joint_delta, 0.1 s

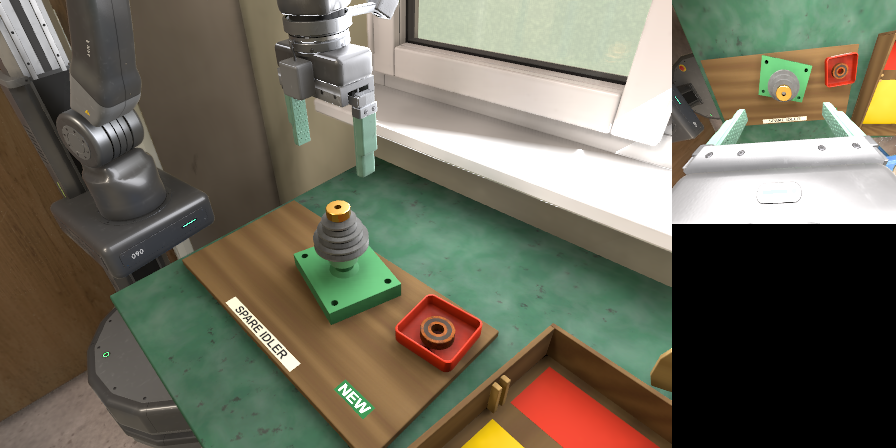R joints -12 38 52 0 90 110, 648 59 235, 0 0 -100, 99 -14 0, 110. Torso joints 320. Camera 983 -280 482, -57 56 -60, 75 66 -9

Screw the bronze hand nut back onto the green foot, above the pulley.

done
